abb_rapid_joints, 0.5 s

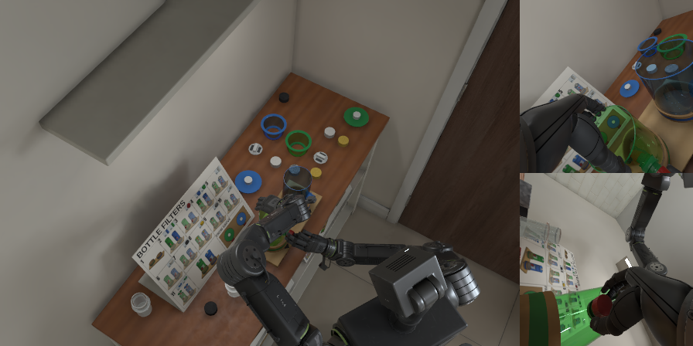R joints 26 30 -65 95 39 37 -49, 494 32 115, 88 48 1, -31 56 77, 40, tips 13 13 104, 20 65 105, 5 65 105, -8 34 55, -18 33 50. L joints 120 18 -126 103 73 -63 104, 558 63 194, 0 0 -100, -97 -25 0, 81, tips 12 11 103, 18 -90 104, 3 -89 105, -11 -85 103, -23 -85 87. Torso joints 706. Base. Camera -113 482 1704, 46 -25 -85, -47 -88 0
T_ROB_R: MoveAbsJ [25.6,30.1,-64.9,94.6,38.5,37.3,-48.9], vmax, fine, tool0;
T_ROB_R: g_MoveTo 39.5;
T_ROB_R: Set_thumb [12.6,13.1,104.4];
T_ROB_R: Set_index [20.0,65.2,105.0];
T_ROB_R: Set_middle [5.5,65.3,104.9];
T_ROB_R: Set_ring [-8.0,34.2,54.8];
T_ROB_R: Set_little [-17.8,33.2,49.6];
T_ROB_L: MoveAbsJ [120.0,18.2,-126.4,102.6,73.5,-63.4,103.5], vmax, fine, tool0;
T_ROB_L: g_MoveTo 80.6;
T_ROB_L: Set_thumb [12.1,11.0,102.7];
T_ROB_L: Set_index [17.6,-89.8,103.9];
T_ROB_L: Set_middle [3.0,-89.0,104.8];
T_ROB_L: Set_ring [-10.8,-85.1,102.9];
T_ROB_L: Set_little [-23.4,-85.1,87.3];
Set_torso [706.2];
Set_base [0.0,0.0,0.0];

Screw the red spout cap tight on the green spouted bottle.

T_ROB_R: MoveAbsJ [45.6,41.5,-77.8,110.7,16.6,-2.6,-64.4], vmax, fine, tool0;
T_ROB_R: g_MoveTo 29.3;
T_ROB_R: Set_thumb [12.6,18.1,104.4];
T_ROB_R: Set_index [20.0,60.2,105.0];
T_ROB_R: Set_middle [5.5,60.3,104.9];
T_ROB_R: Set_ring [-8.0,34.3,55.8];
T_ROB_R: Set_little [-17.5,33.2,49.9];
T_ROB_L: MoveAbsJ [119.9,18.1,-126.4,102.5,73.5,-63.4,103.5], vmax, fine, tool0;
T_ROB_L: g_MoveTo 72.8;
T_ROB_L: Set_thumb [11.9,0.9,105.1];
T_ROB_L: Set_index [17.4,-82.0,106.5];
T_ROB_L: Set_middle [3.3,-87.7,105.0];
T_ROB_L: Set_ring [-10.4,-82.9,102.9];
T_ROB_L: Set_little [-24.0,-84.7,87.5];
Set_base [0.1,0.0,0.0];
